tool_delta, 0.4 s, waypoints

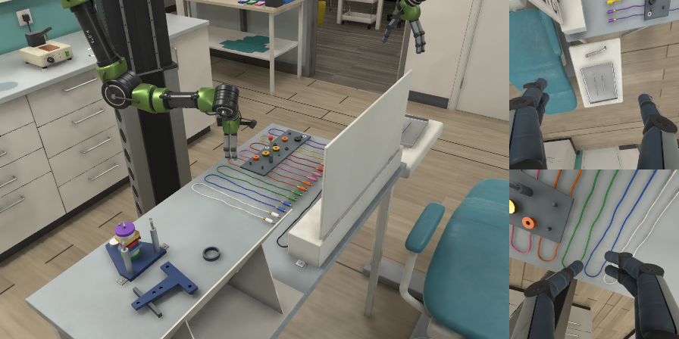R -100 789 1298, -1 100 -2, -9 -3 -100, 30, tips 0 -24 146, 12 23 147, -12 23 146. L 505 514 1553, -1 100 0, -63 -1 77, 126, tips 0 75 145, 12 -74 147, -12 -74 147. Base. Camera 909, -2 55 83, 100 3 0

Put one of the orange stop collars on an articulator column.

R558375534502502458501t500500500i500500500m500500500 L500500500 B500500500
